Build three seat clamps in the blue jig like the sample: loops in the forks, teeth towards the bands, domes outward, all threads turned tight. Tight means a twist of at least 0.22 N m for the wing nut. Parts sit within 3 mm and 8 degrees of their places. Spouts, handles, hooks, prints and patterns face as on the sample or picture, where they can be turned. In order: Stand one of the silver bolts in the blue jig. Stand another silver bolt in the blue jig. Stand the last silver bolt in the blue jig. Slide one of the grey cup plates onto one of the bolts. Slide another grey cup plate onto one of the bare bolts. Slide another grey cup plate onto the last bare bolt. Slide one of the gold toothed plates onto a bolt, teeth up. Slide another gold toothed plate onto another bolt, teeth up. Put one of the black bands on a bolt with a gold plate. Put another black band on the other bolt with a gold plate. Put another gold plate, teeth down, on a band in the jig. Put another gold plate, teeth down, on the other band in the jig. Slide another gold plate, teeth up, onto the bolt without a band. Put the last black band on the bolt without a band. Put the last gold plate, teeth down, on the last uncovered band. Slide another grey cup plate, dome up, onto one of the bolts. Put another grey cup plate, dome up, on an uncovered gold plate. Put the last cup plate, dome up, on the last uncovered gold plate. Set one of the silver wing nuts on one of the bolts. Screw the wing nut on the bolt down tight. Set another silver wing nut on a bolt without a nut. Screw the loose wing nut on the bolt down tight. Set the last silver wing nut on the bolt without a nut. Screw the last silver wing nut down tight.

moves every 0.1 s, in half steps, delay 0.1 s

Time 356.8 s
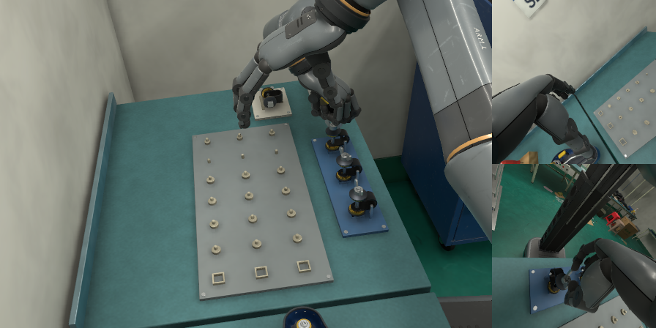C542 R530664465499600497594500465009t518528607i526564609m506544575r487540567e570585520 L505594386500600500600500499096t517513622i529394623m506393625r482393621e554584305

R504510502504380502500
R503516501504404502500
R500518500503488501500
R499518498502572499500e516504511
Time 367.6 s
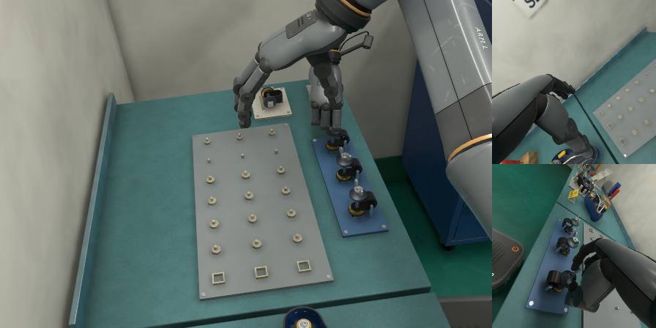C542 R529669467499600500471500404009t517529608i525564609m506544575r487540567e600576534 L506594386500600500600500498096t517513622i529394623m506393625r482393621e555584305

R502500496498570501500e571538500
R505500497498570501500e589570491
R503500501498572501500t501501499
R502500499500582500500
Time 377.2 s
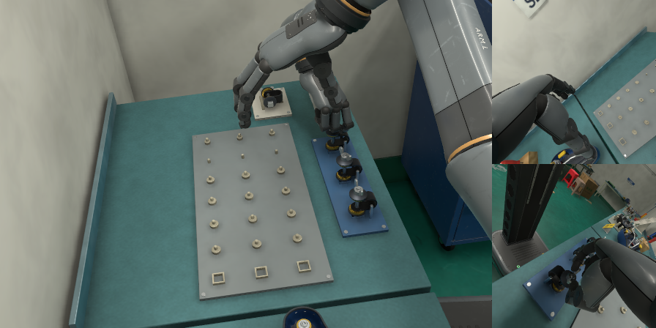C542 R529669466499600499532500405006t517530608i525562609m506544575r487540567e591589529 L505594386500600500600500498096t517513622i529394623m506393625r482393621e555584305

R502500503500602500500t501501500
R503500501498592501500e559470515
R503500498498582501500e570514503
R503500493498578501500e595570485
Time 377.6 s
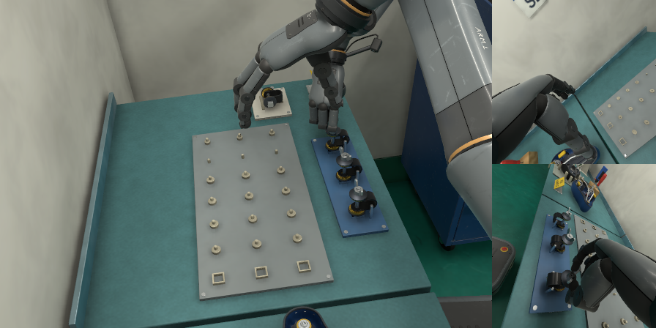C542 R529669467500600500460500408006t517531608i525562609m506544575r487540567e603580533 L506594386500600500600500499096t517513622i529394623m506393625r482393621e555584305

R502500496498584501500e618616459
R502500503500594500500
R503498505501602502500
R502498503501606502500t501500499
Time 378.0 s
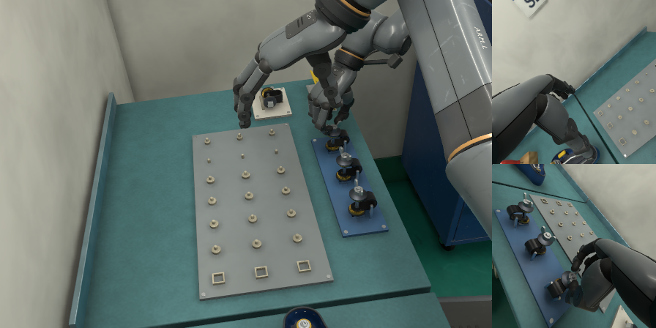C542 R530670467500600498410499457006t517530608i525562609m506544575r487540567e631607520 L506594386500600500600500499096t517513622i529394623m506393625r482393621e555584305

R502498503503588501500e561608372
R501498502502564499500
R502498499502548499500
R502500499500542500500t502501500
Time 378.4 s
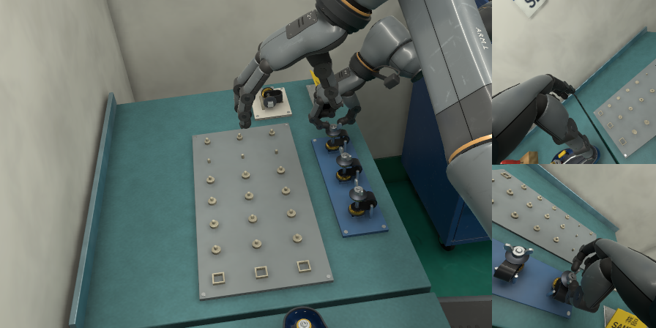C542 R531669468499600498401500513007t517530607i525562609m506544575r487540567e639624499 L505594386500600500600500499096t517513622i529394623m506393625r482393621e555584305

R500498500501528502500
hold
Rt502502500
R500500500i500499500
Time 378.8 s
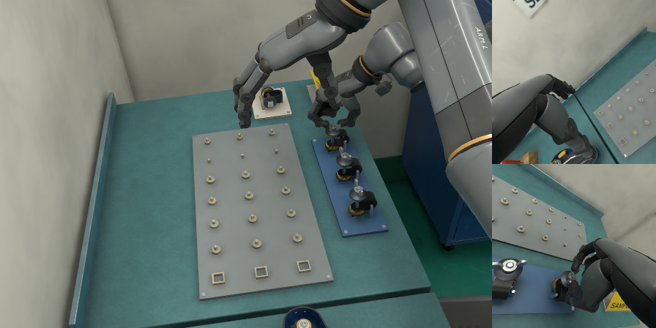C542 R531669467498600499404499529007t517530608i525562609m506544575r487540567e640626494 L506594386500600500600500499096t517513622i529394623m506393625r482393621e555584305

R500500500500498500500
R499496498500462500500
R497492499500416500500t501501499
R497490499500392500500
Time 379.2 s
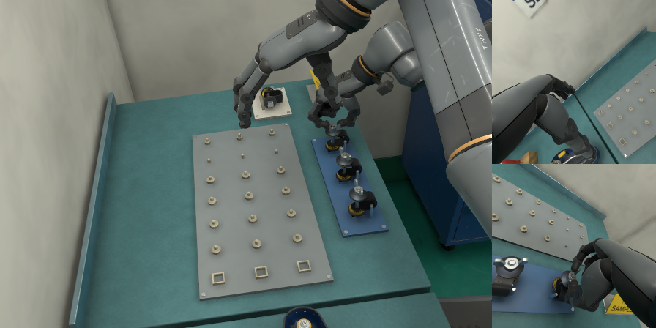C542 R531669467499600499400499510005t518531608i525562609m506544575r487540567e638620505 L506594385500600500600500499096t517513622i529394623m506393625r482393621e555584305

R496490498500388500500t499500500
R496492498498396501500i500501500
R498490497498404501500t499499501
R497490499498412501500t499499500
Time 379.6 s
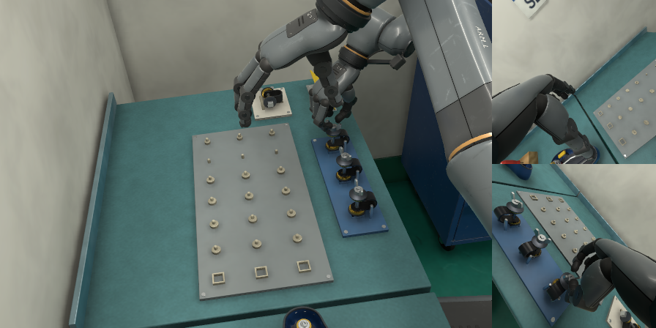C542 R530668467499600499418499443005t518531607i525562609m506544575r487540567e626600526 L506594386500600500600500499096t517513622i529394623m506393625r482393621e555584305

R498490501500414500500e409430524
R498490501500412500500e428482502
R501490497497404499500
R501494494497392499500
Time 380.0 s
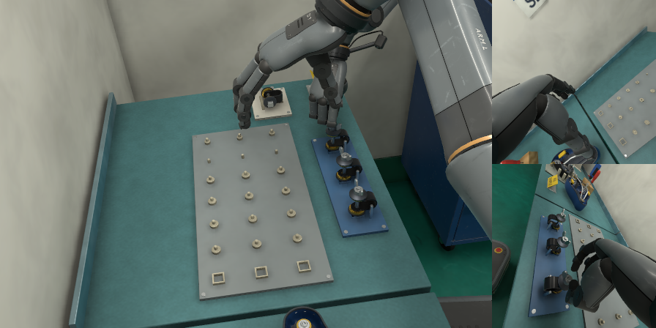C542 R529666467499600500468500405006t517531607i525563609m506544575r487540567e607585533 L505594386500600500600500499096t517513622i529394623m506393625r482393621e555584305

R500498493498384501500
R501498494500380500500
R502498496502380499500
R502498496502380499500
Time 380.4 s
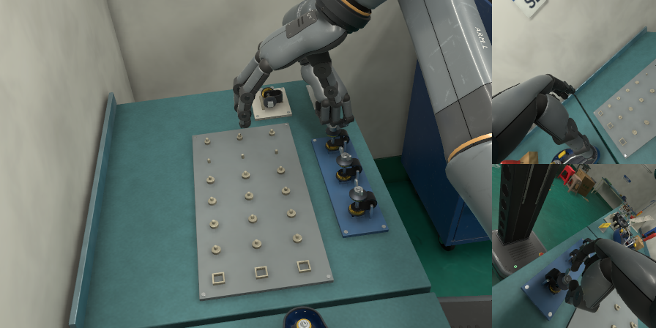C542 R530665466498600499557500418006t517530607i525563609m506544575r487540567e586595525 L505594386500600500600500499096t517513622i529394623m506393625r482393621e555584305

R505498497500380500500
R503500498501380502500e429496462
R503504498503380501500e423460471
R504510500503382501500e425444474
